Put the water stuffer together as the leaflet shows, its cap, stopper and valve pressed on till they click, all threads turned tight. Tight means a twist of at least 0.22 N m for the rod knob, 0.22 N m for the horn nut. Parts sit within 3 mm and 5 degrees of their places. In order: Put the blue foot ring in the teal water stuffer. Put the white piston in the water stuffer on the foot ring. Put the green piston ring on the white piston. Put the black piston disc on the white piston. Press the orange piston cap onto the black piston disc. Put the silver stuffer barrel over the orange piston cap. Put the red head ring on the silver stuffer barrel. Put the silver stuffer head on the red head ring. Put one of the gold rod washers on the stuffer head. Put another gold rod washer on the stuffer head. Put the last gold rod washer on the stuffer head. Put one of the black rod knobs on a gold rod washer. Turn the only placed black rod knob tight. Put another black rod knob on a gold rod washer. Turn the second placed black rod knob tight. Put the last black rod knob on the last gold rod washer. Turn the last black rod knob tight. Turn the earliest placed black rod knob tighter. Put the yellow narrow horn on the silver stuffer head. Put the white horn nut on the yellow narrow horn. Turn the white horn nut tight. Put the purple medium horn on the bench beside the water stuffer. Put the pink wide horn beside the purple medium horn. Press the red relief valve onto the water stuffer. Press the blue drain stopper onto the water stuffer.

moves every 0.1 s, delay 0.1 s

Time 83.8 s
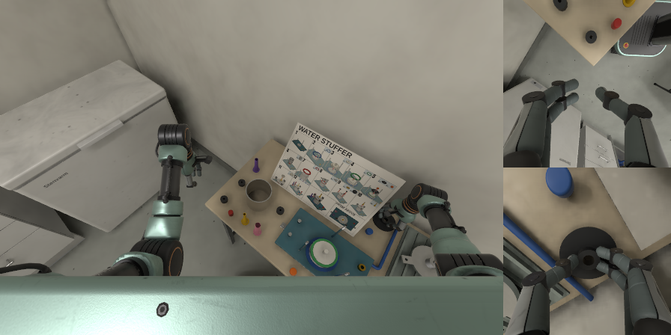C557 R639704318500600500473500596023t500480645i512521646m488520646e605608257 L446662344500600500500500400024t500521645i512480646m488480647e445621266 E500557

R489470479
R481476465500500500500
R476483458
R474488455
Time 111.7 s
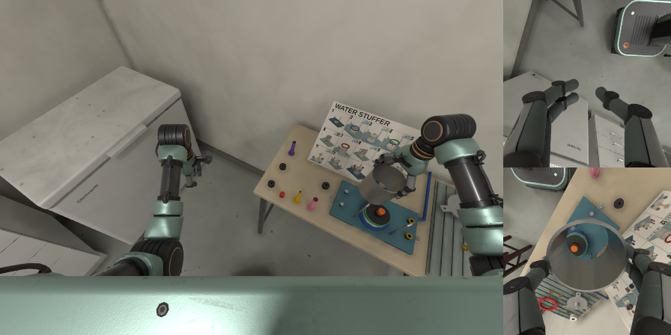C557 R616643330500600500483500599100t500441646i512559647m488558647e620596251 L445662343500600500500500400024t500521645i512480646m488480647e445621266 E500557

R529506478
R520512484
R512514490
R506514494
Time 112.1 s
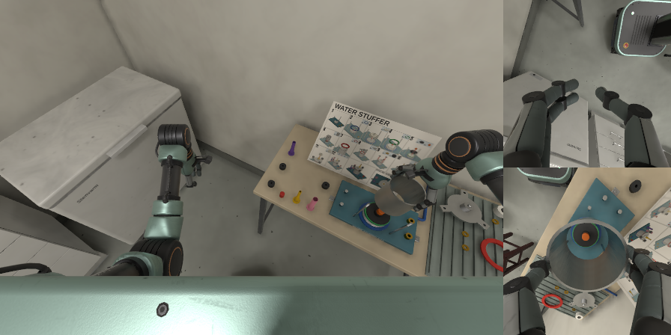C557 R626648323500600500483500599100t500441646i512559647m488558647e627586243 L445662344500600500500500400024t500521645i512480646m488480647e445621266 E500557

R503513496
R501512497
R500512497
R499511498
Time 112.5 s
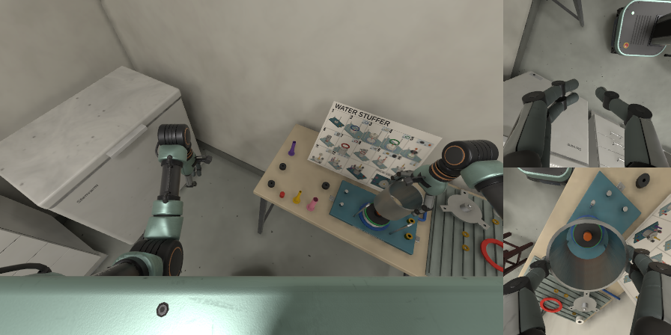C557 R627654322500600500483500599100t500441646i512559647m488558647e626589242 L445662344500600500500500400024t500521645i512480646m488480647e445621266 E500557

R498510499
R499510499
R499511499
R499510499
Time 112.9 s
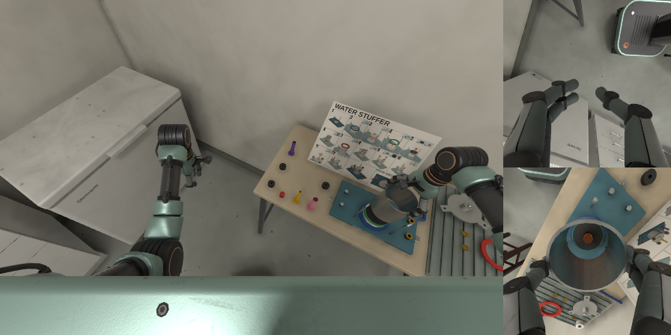C557 R627660322500600500483500599100t500441646i512559647m488558647e623593243 L445662344500600500500500400024t500521645i512480646m488480647e445621266 E500557

R499510499
R499510499
R498510498
R499510499
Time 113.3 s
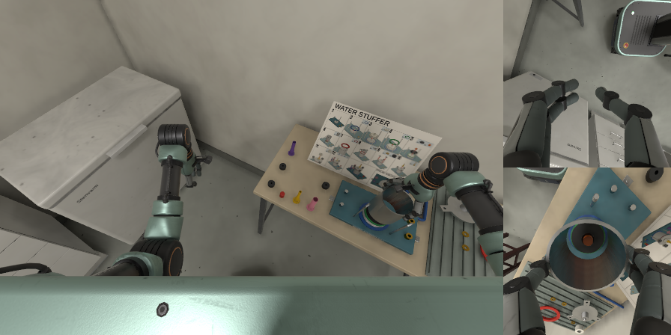C557 R627665322500600500483500599100t500441646i512559647m488558647e620597243 L445662344500600500500500400024t500521645i512480646m488480647e445621266 E500557

R499510499
R499507499
R498504498
R499501498
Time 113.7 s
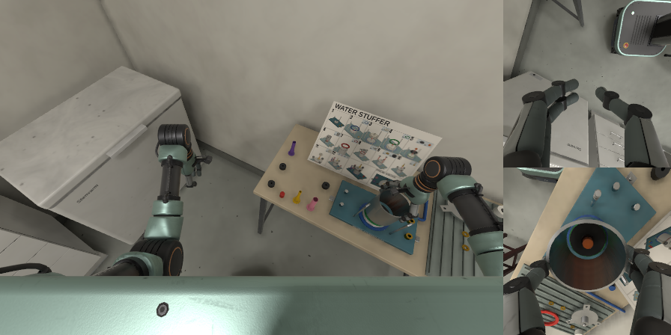C557 R627670322500600500483500599100t500441646i512559647m488558647e617600244 L445662344500600500500500400024t500521645i512480646m488480647e445621266 E500557

hold
R499498499
R499498499
R499498499
R499498499
hold
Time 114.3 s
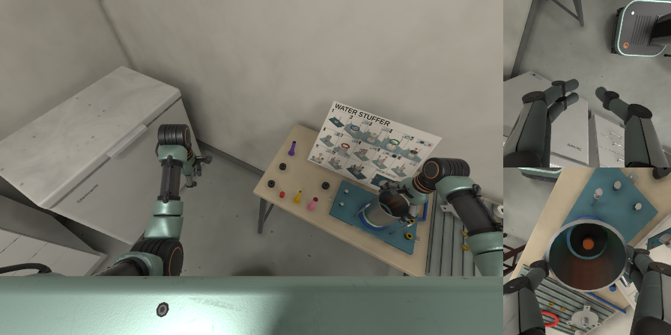C557 R627671322500600500483500599100t500441646i512559647m488558647e617600244 L445662344500600500500500400024t500521645i512480646m488480647e445621266 E500557

hold
hold
hold
R498497499
hold
R498497499
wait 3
R499498499
R501500500
R502502500
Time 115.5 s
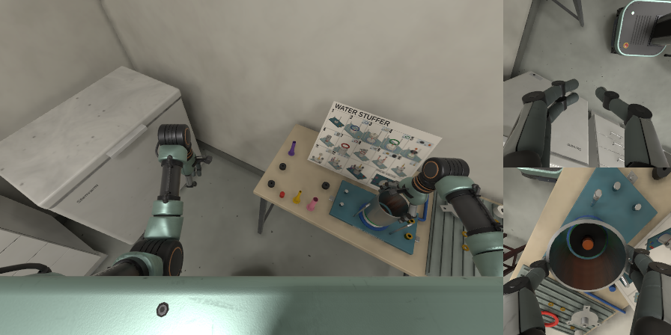C557 R627671322500600500483500599100t500441646i512559647m488558647e616601244 L445662344500600500500500400024t500521645i512480646m488480647e445621266 E500557

R501502500
R499503499
R499503499
R499503499
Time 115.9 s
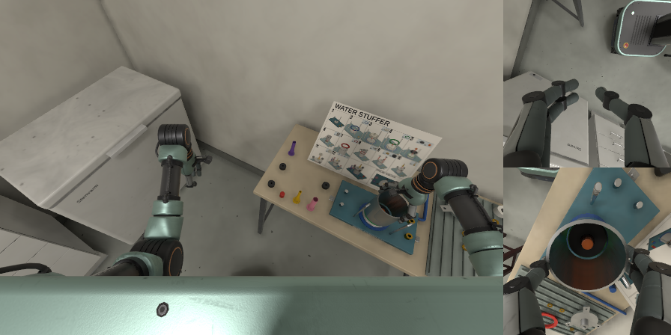C557 R628673322500600500483500599100t500441646i512559647m488558647e615602244 L445662344500600500500500400024t500521645i512480646m488480647e445621266 E500557

R499503499
R499503498
R499503499
R499503499
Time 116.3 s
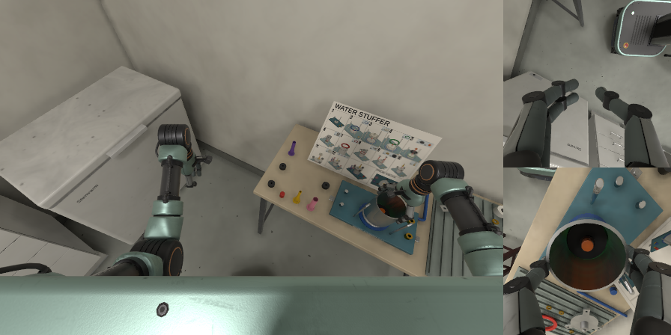C557 R628675322500600500483500599100t500441646i512559647m488558647e614603245 L445662344500600500500500400024t500521645i512480646m488480647e445621266 E500557

R498503499
R499503499
R499503499
R499503499
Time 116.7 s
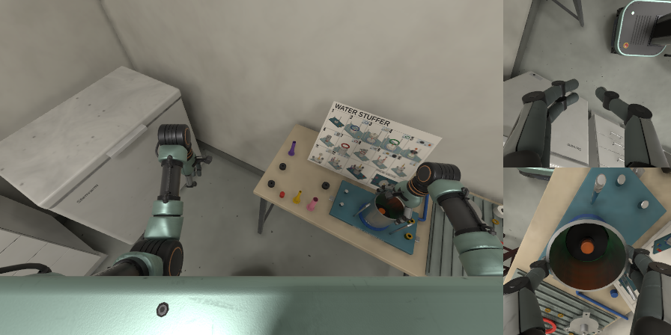C557 R628678322500600500483500599100t500441646i512559647m488558647e613604246 L445662344500600500500500400024t500521645i512480646m488480647e445621266 E500557

R499503499
R499503499
R499502499
R499501499
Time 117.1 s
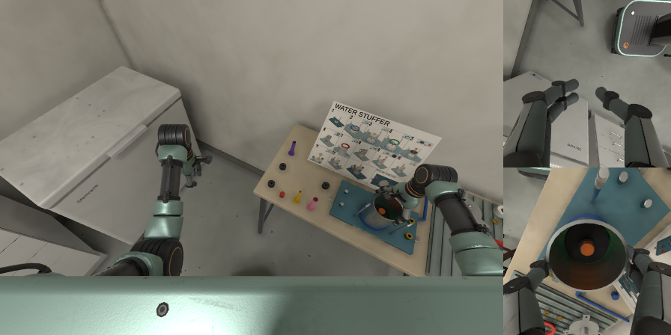C557 R628681323500600500483500599100t500441646i512559647m488558647e612605246 L445662344500600500500500400024t500521645i512480646m488480647e445621266 E500557

hold
hold
Rt500522500i500482501m500482501
Rt500508501i500494501m500494501
R499497498t500499500i500501500m500501500
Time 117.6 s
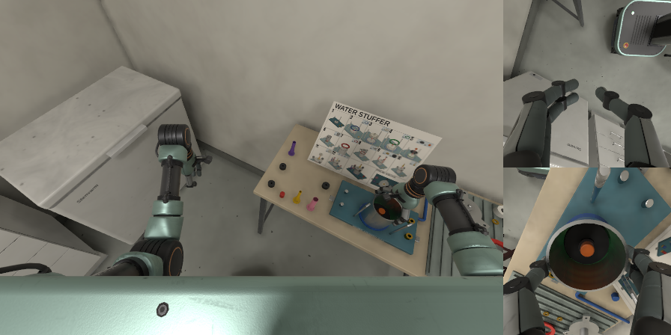C557 R628681323500600500483500599101t500440646i512559647m488558647e611606246 L445662344500600500500500400024t500521645i512480646m488480647e445621266 E500557

R499494498t500498500i500502500m500502500
R499482499t500497500i500503500m500503500
R499468498t500497500i500504500m500504500
R503459494500503500500t500493500i500506500m500506500
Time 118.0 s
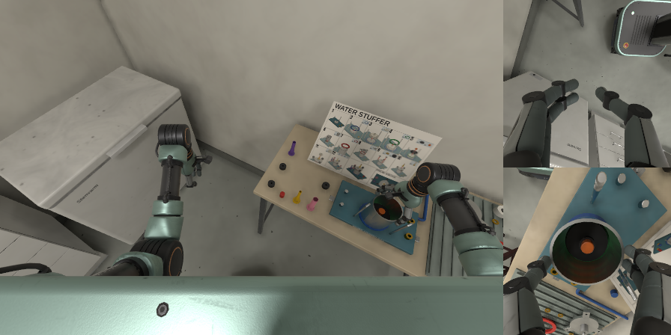C557 R628676323500600500483500599108t500437646i512562647m488561647e613604245 L445662344500600500500500400024t500521645i512480646m488480647e445621266 E500557

R509459488500506501500t500495500i500504500
R519481478500513501500m500503500
R527507469500519500500
R530520466500520500500
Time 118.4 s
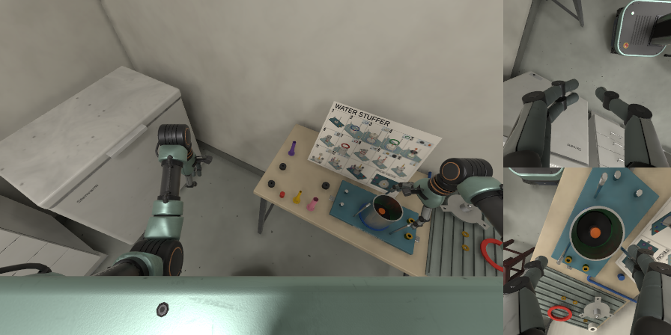C557 R636667314500600500501500600118t500431646i512567647m488567647e627588237 L446662344500600500500500400024t500521645i512480646m488480647e445621266 E500557

R530523466500520500500
R530524466500521500500
R529523467500520500500
R523518474500515500500
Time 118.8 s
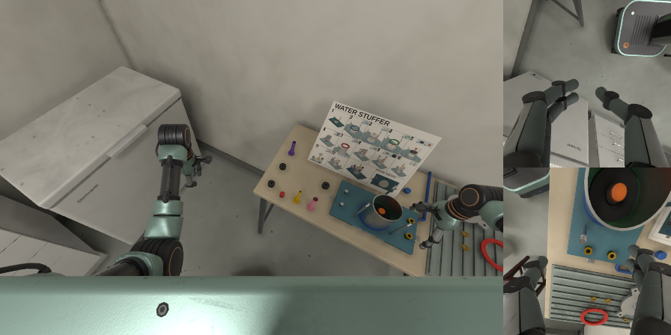C557 R648676302500600500528500596119t500431646i512567647m488567647e629583233 L445662344500600500500500400024t500521645i512480646m488480647e445621266 E500557

R517513480500511499500
R509507488500507499500
R503503493500503500500
R501500497500501500500
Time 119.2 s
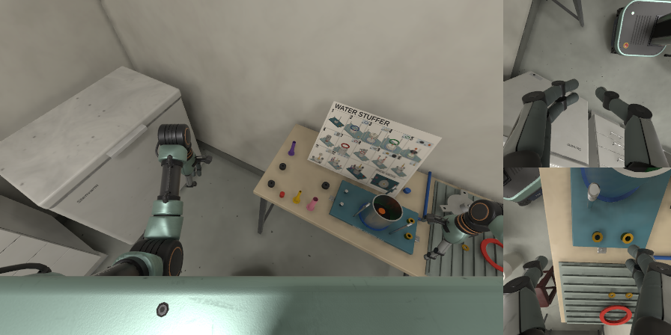C557 R654681295500600500542500591119t500431646i512567647m488567647e629582231 L445662344500600500500500400024t500521645i512480646m488480647e445621266 E500557

hold
hold
hold
B501497499
B504489496
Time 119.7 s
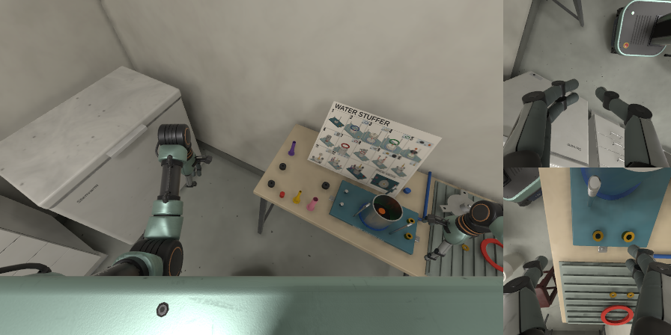C557 R655682294500600500542500591119t500431646i512567647m488567647e629582231 L445662344500600500500500400024t500521645i512480646m488480647e445621266 E500557

B507478492
B511466488
B514456484
B517449482
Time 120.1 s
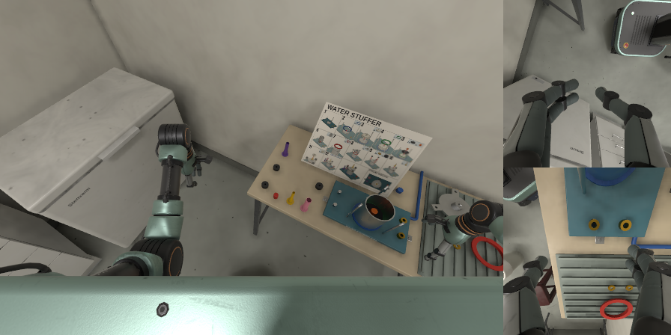C557 R656680295501600500542500591119t500431646i512567647m488567647e632583231 L447662344501600500500500400024t500521645i512480646m488480647e448621267 E500557

B519442479
B519440478
B519439478
B519439478
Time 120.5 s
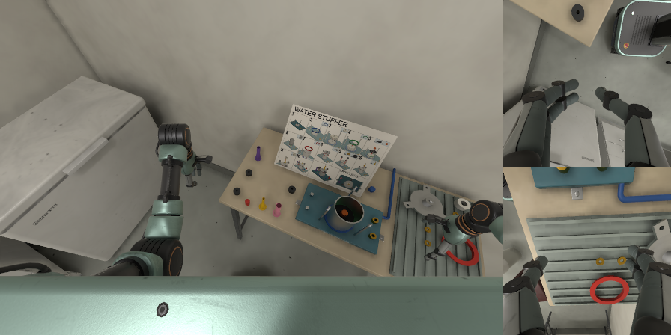C557 R655682294500600500542500591119t500431646i512567647m488567647e629583230 L445662344500600500500500400024t500521645i512480646m488480647e445621266 E500557

R497497498 B518442478
B516448481
B515455484
B512466487
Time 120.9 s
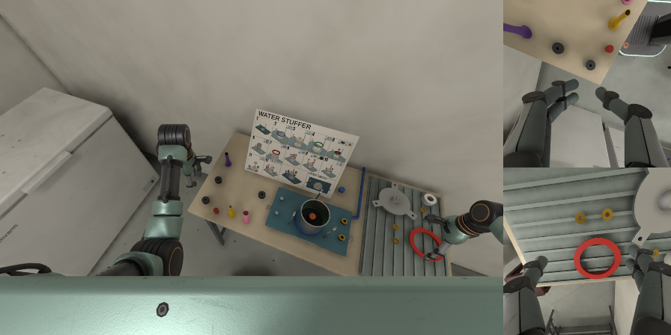C557 R654682294500600500542500591119t500431646i512567647m488567647e628582230 L445662344500600500500500400024t500521645i512480646m488480647e444621266 E500557

B508477490
B504488495
hold
hold
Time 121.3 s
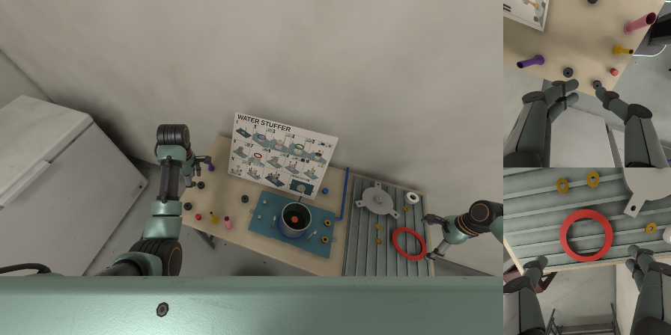C557 R653682294500600500542500591119t500431646i512567647m488567647e628582230 L444662343500600500500500400024t500521645i512480646m488480647e442621265 E500557

hold
hold
hold
hold
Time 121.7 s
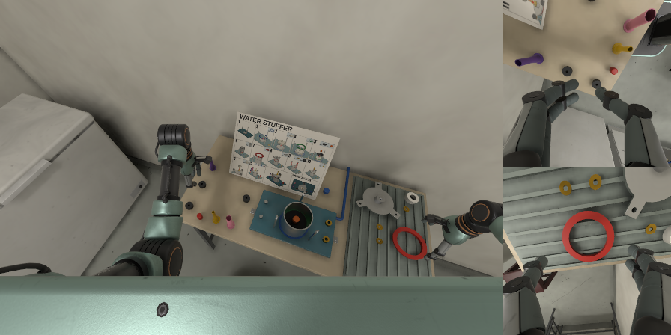C557 R655681295501600500542500591119t500431646i512567647m488567647e630583231 L446662344500600500500500400024t500521645i512480646m488480647e446621266 E500557

hold
hold
hold
R495511501t500495500i500506500m500506500 L499499499
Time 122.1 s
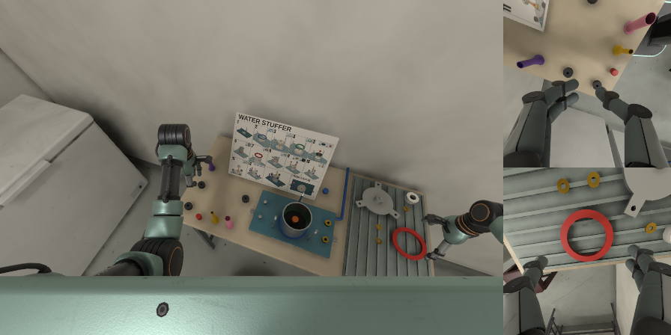C557 R655682295500600500542500591119t500431646i512567647m488567647e629582230 L445662344500600500500500400024t500521645i512480646m488480647e445621266 E500557

R493524503
R494525503
R497519501
R498512499
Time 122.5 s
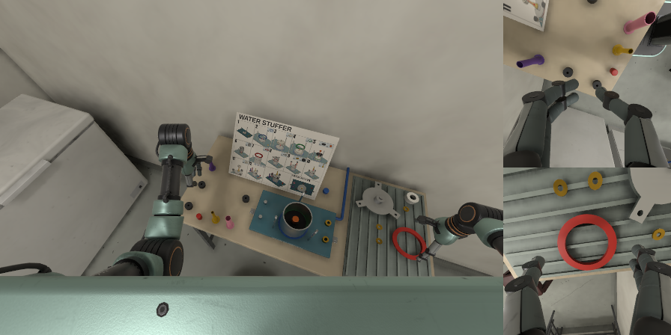C557 R653689296500600500542500591126t500426646i512573647m488573647e624592233 L446662344500600500500500400024t500521645i512480646m488480647e445621266 E500557

R498506498
R499501499501499500500
hold
R500498499500500500500
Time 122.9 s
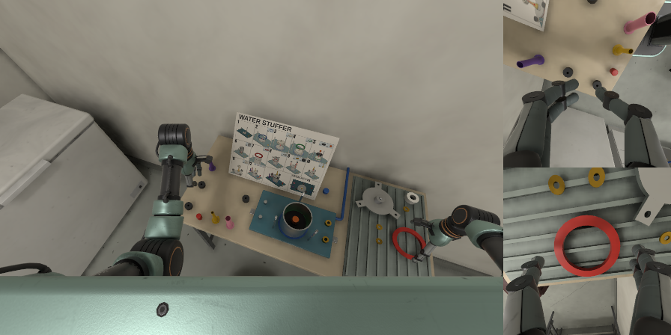C557 R653693296500600500542500591126t500426646i512573647m488573647e621595234 L446662344500600500500500400024t500521645i512480646m488480647e445621266 E500557

hold
R499500499t500499500
R497508500
R496517501
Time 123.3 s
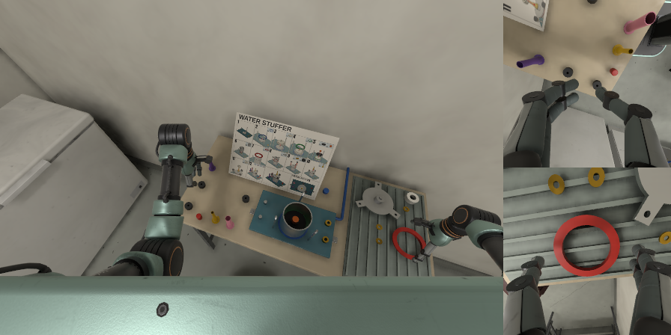C557 R653694296500600500542500591126t500426646i512573647m488573647e621596234 L446662344500600500500500400024t500521645i512480646m488480647e445621266 E500557

R497519500
R498516499
R499510499
R499504500
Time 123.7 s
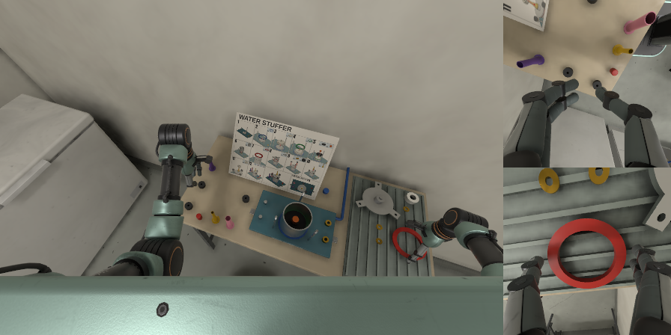C557 R652701296500600500542500591126t500425645i512573647m488573647e616601238 L446662344500600500500500400024t500521645i512480646m488480647e445621266 E500557

R499500499
hold
hold
hold
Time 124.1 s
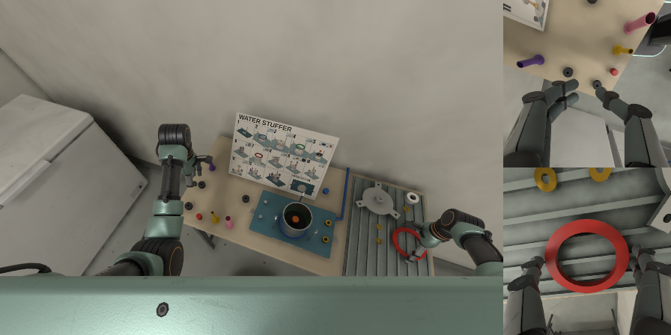C557 R652703296500600500542500591126t500425646i512573647m488573647e615602239 L446662344500600500500500400024t500521645i512480646m488480647e445621266 E500557

Rt500505500i500495500m500496500
hold
Rt500505500i500496500m500496500
R499499499t500504500i500496500m500497500
Rt500504500i500496500m500496500
Rt500498500i500496500m500501500
Rt500502501i500499500m500499500
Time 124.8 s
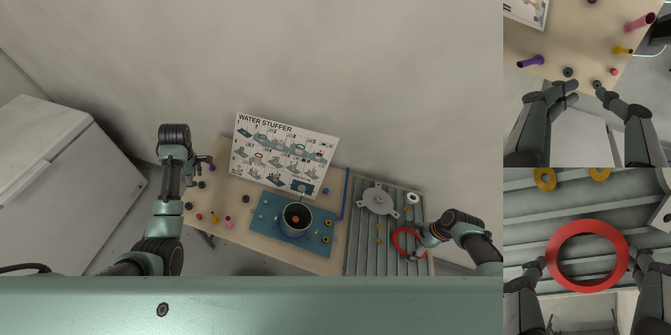C557 R652703296500600500542500591119t500431645i512566647m488568647e615602239 L446662344500600500500500400024t500521645i512480646m488480647e445621266 E500557

Rt500508502i500497501m500495501
Rt500514503i500494502m500491502
Rt500512503i500492502
Rt500512502i500490502m500490502
hold
R496491499
